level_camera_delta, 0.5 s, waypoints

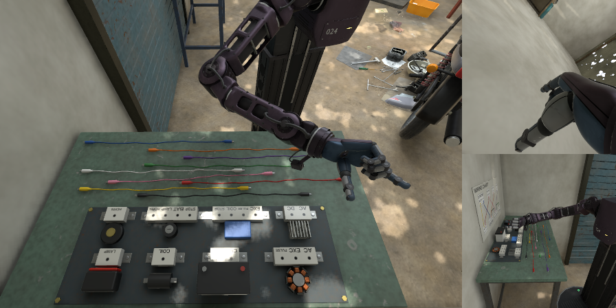R 256 355 167, 17 -12 -98, 98 -10 18, 60, tips 13 -11 103, 13 88 104, 5 37 63, -8 34 56, -18 33 51. Base. Camera 636, 0 83 56, 100 0 0

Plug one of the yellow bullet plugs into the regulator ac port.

R337627518602550436501t500500500i500502500m500500500r499499501l500500500 B501501501
